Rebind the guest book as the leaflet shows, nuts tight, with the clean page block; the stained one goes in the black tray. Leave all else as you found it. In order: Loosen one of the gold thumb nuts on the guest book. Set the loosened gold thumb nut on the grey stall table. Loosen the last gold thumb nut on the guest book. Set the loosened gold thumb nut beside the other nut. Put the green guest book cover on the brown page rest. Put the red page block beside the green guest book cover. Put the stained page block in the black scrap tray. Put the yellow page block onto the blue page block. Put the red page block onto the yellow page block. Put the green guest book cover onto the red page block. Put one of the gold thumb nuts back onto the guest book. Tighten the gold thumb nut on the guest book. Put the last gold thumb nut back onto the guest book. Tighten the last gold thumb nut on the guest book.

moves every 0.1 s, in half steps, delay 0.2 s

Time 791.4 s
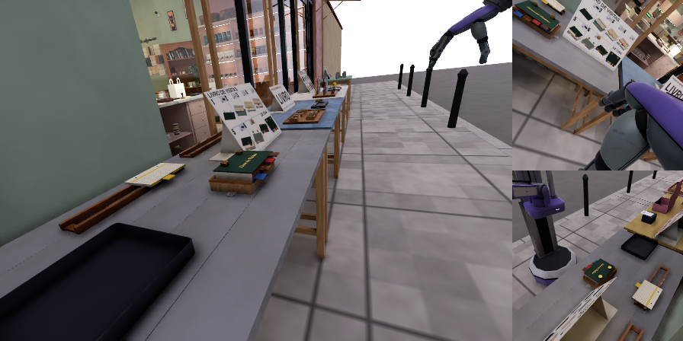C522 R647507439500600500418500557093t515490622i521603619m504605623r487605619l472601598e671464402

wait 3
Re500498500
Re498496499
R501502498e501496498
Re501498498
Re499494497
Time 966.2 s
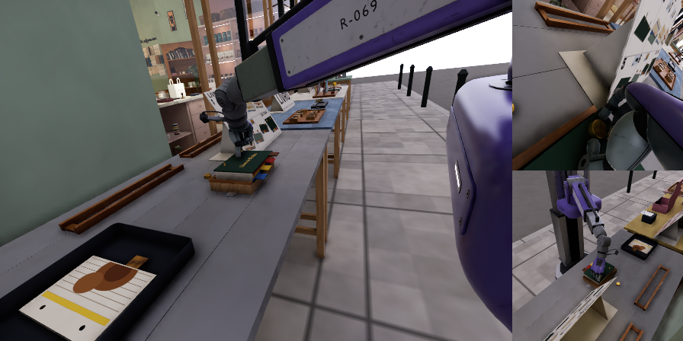C522 R480559436502600499479501598015t517524604i517571606m507536585r491531576l482531567e504503391

R500496504500408504500r500500501l500501502
R500496504500406504500l500500502
R499498502498398504500
R497498501498388504500
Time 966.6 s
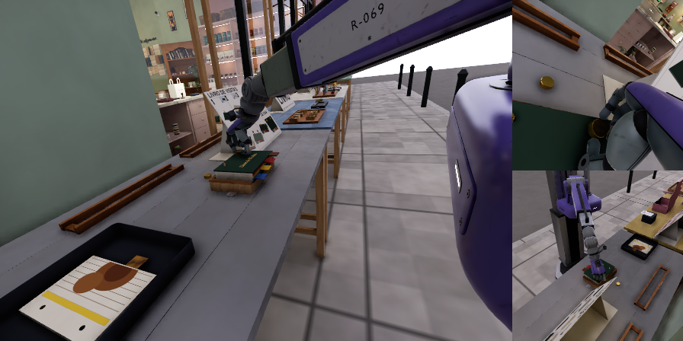C522 R481559437502600500421501562015t517524604i517571606m507536586r491531578l482532569e516503401

R497496503499384502500
R497496501497384501500
R498498499497384501500
R498498499497382501500
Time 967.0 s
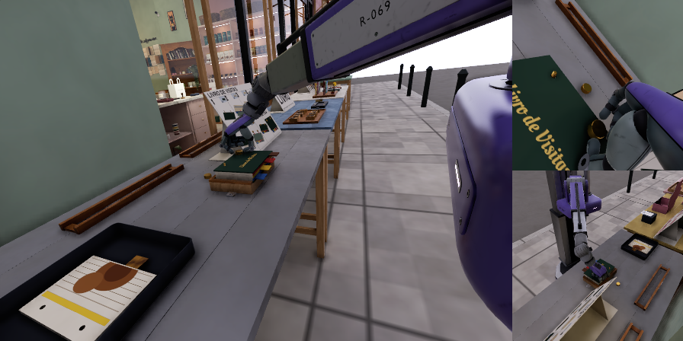C522 R480559437501600501401501484015t517524604i517571606m507536586r491531578l482532570e516503422

R498496499496382500500
R498496499496392500500
R500498500496432498500
R500498500498474499500
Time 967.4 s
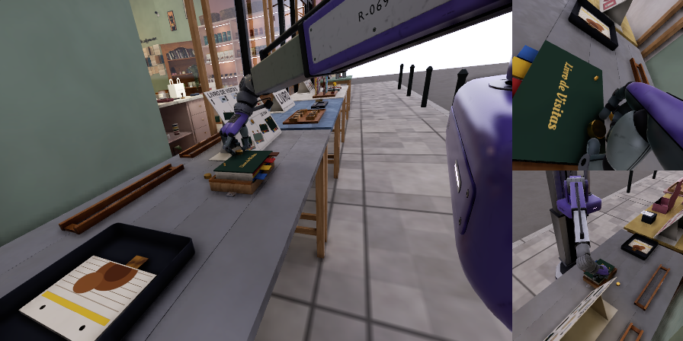C522 R479559437499600501447500415015t517524604i517571606m507536586r491531578l482532570e503504440

R501496498
hold
hold
hold
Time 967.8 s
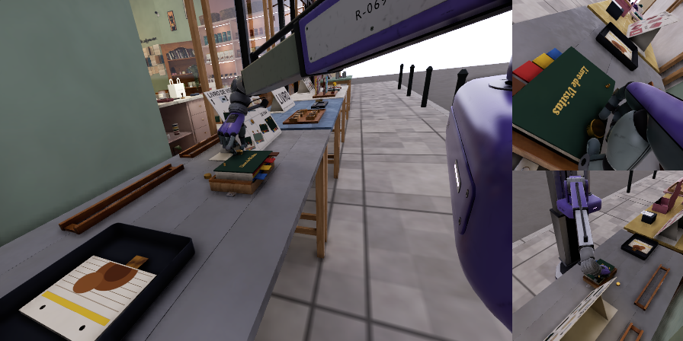C522 R479559437500600500457500410015t517524604i517571606m507536586r491531578l482532570e500504441

R501502498t500504500i500496500
R501504498500502500500t500505500i500495500
R503502499500504500500i500495499
R503498499500506500500i501495499
R501498498500508500500i501495499
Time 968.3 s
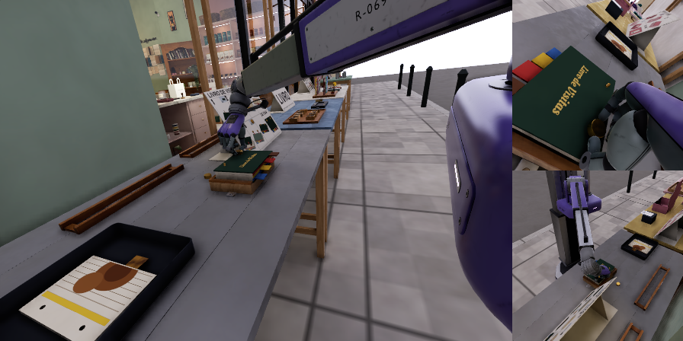C522 R479560437500600500455500411009t517528605i518567605m507536586r491531578l482532570e500505441

R501498498500518500500t500498499i500499499
R502498501500556500500t501503498i501496498m500499498r500499497l501500498
R504498502500594500500t501508496i501492496m500498496r500499496l501499496
R504498500500610500500t501509496i502490495m500498496r500499496l502499496
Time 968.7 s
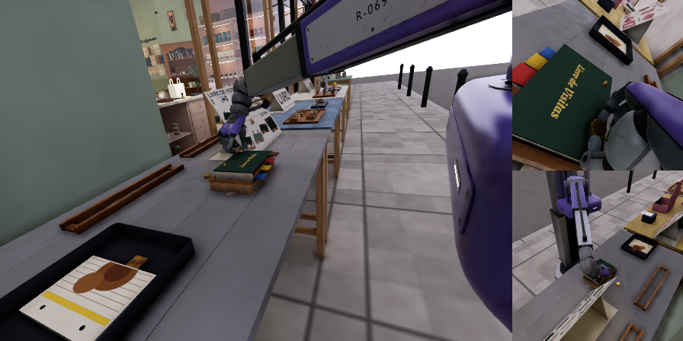C522 R479560437500600500438500422008t517528604i518565605m507536586r491531578l482532570e504505439

R504498500502614501500t501509497i502489495m500498496r500499496l502499496
R503498499502616501500t501510496i502489495m500498496r500499496l502500496
R503498497502618501500m500499496r500499496l501499496
R503498497502616501500m500499496r500499496l501499496
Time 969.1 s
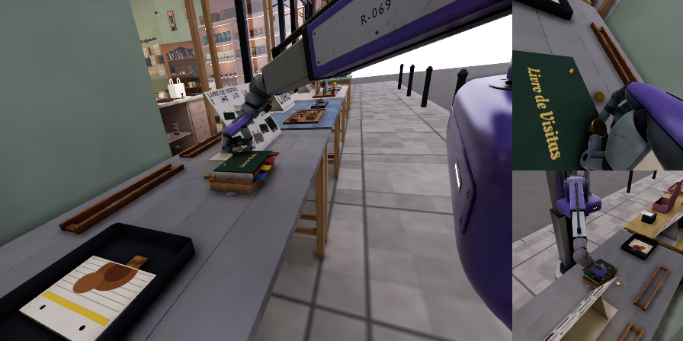C522 R480560437501600499400501494005t517529604i518564604m507534581r492530573l483531564e517504421

R503498497504616502500m500499496r500499496l500499496
R503498497504606500500m500499496r500499496
R502498496504598500500m500499496r500499496l500501498
R502498496504594500500m500499496r500500496
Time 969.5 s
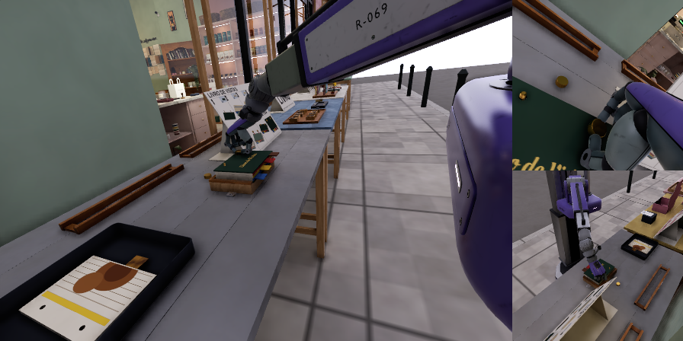C522 R481560437501600498428502569004t518530604i518564605m507532576r492528569l483530559e515503400

R500498496503592499500
R499498497503598499500m500500497r500500497l500501499
R499498497503604499500
R499498497503612497500
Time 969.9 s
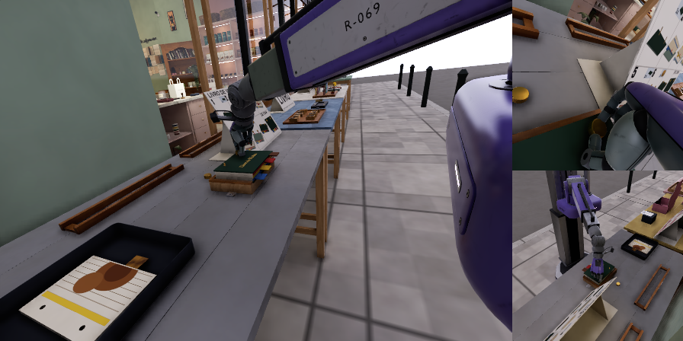C522 R481560436499600498490502599003t517530604i518564605m507532572r492528566l483531557e503503390

R499498497502616496500m500501499r500501498
R498498499501618498500
R498498499499616497500
R498498499499616497500
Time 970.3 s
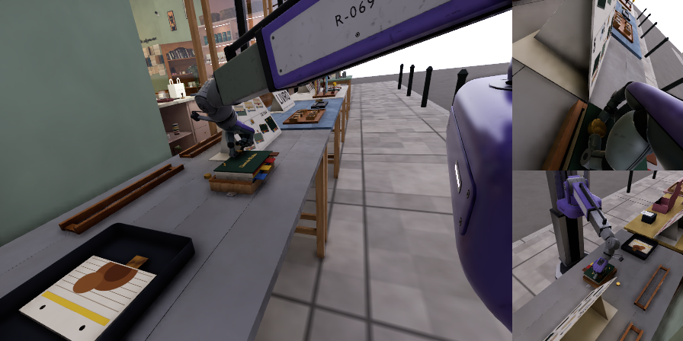C522 R481560436498600500567501574004t518530604i518564605m507532570r492529565l483531556e482504395

R498498499499616497500
R497498501497604497500
R499498502497562497500
hold
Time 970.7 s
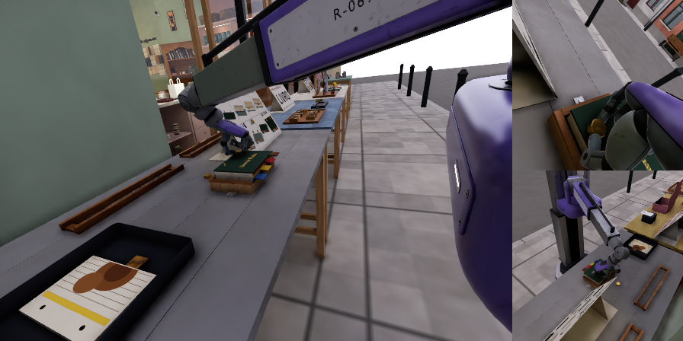C522 R480560435499600501600501501004t517530604i518564605m507533570r492529564l483531557e469504413

hold
hold
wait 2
R503498499500502500500
hold
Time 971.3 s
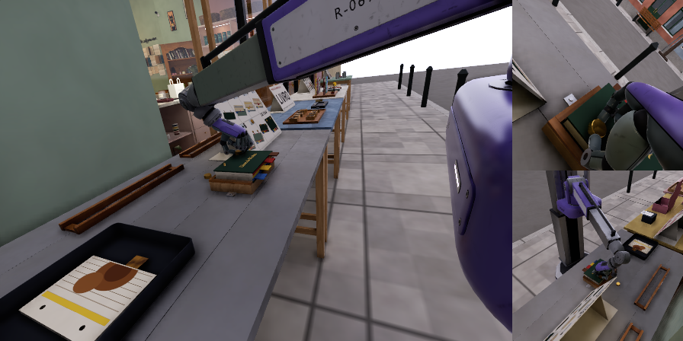C522 R480560436500600500600500492004t517530604i518564605m507533570r492529564l483531557e468505416

hold
R504496500500498500500t500507497i502492496
R504496500500494500500t500502499i500497499
R503496499500492500500t500499500i500501500r500500501
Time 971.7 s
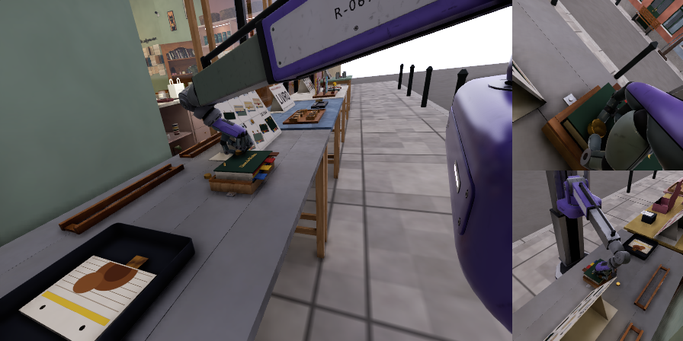C522 R480560436500600500600500491004t518530604i518564605m507533570r492529564l483531557e469504416

R503496499500482500500r500500501
R502496501500444500500t500499500i500501500r500500499
R504496500500406500500t500499500i500501500r500500499
R505496498500388500500t499496500i499503500
